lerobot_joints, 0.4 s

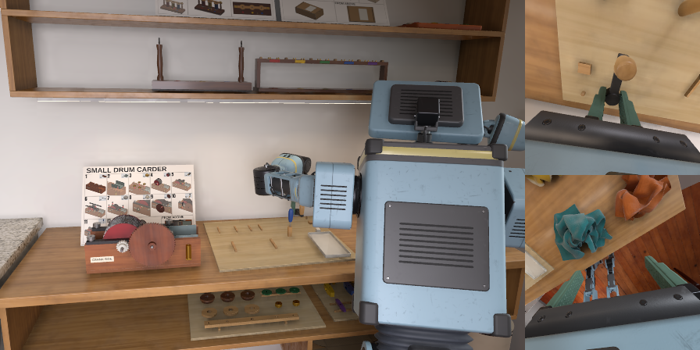R joints 138 49 -85 120 -64 102 -106, 381 -204 280, 0 0 -100, 0 -100 0, 110. L joints 104 44 -80 69 79 -88 45, 620 369 63, 7 3 -100, -36 93 0, 23. Torso joints 433. Base. Camera -1175 292 654, 96 12 -24, 13 -99 2
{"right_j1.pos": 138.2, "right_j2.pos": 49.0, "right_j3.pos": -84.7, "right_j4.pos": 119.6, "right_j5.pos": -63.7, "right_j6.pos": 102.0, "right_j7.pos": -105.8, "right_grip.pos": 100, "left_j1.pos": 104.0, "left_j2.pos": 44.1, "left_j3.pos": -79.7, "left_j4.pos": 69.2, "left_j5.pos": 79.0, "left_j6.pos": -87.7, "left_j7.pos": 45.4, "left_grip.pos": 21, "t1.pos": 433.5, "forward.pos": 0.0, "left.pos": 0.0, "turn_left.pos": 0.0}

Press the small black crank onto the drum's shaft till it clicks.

{"right_j1.pos": 138.2, "right_j2.pos": 49.0, "right_j3.pos": -84.8, "right_j4.pos": 119.6, "right_j5.pos": -63.8, "right_j6.pos": 102.0, "right_j7.pos": -105.9, "right_grip.pos": 100, "left_j1.pos": 103.2, "left_j2.pos": 49.2, "left_j3.pos": -79.0, "left_j4.pos": 75.7, "left_j5.pos": 79.7, "left_j6.pos": -88.5, "left_j7.pos": 46.6, "left_grip.pos": 0, "t1.pos": 433.5, "forward.pos": -0.1, "left.pos": -0.1, "turn_left.pos": 0.0}
